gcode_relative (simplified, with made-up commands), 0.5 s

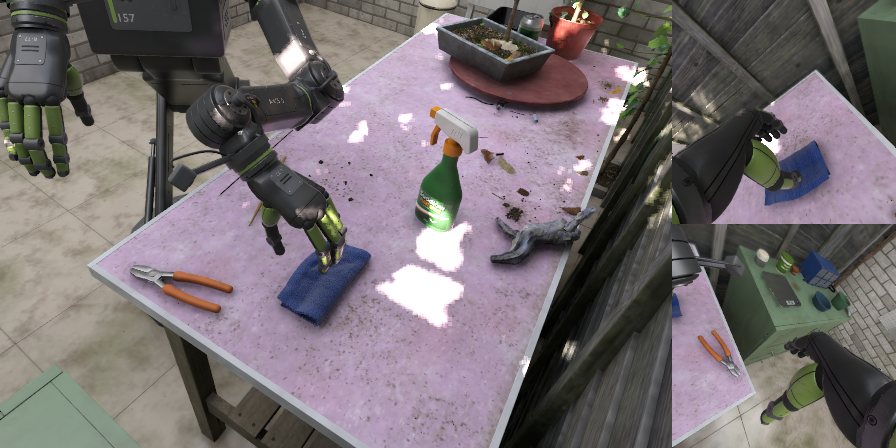R 546 -2 240, 0 0 -100, 100 0 0, 96, tips 15 -12 123, 21 106 124, 4 106 125, -13 107 122, -28 104 102. L 642 306 114, 8 14 -99, -53 -83 -16, 63, tips 15 -8 124, 21 -86 125, 4 -86 125, -12 -87 122, -28 -89 109. Camera 1092 301 609, -72 8 -69, 6 100 6

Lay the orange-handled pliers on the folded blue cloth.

T1 G91 G1 X-6.0 Y-37.2 Z-0.4
T2 G91 G1 X-3.9 Y-21.0 Z-4.1 A-0.5 B1.3 C-8.6 S75.3
T2 M100 (thumb) -0.1 6.0 0.0
T2 M100 (index) 0.0 -5.8 0.0
T2 M100 (middle) 0.0 -6.0 0.0
T2 M100 (ring) 0.0 -4.8 0.0
T2 M100 (little) -0.2 -5.0 -1.2
